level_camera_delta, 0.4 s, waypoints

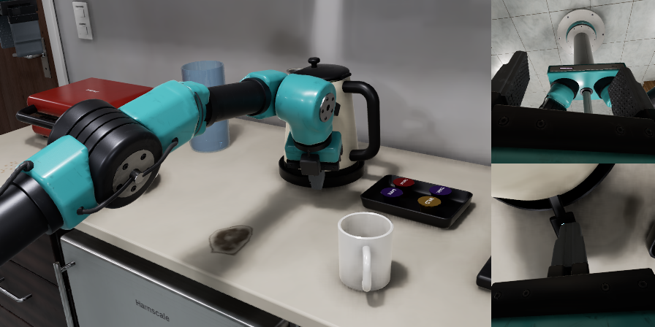R 107 458 996, 12 92 36, 95 0 -31, 0. L -369 151 910, 0 100 0, 56 0 -83, 94. Camera 499, -3 39 92, 100 7 0

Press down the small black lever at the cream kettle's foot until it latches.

R491446471500500500541
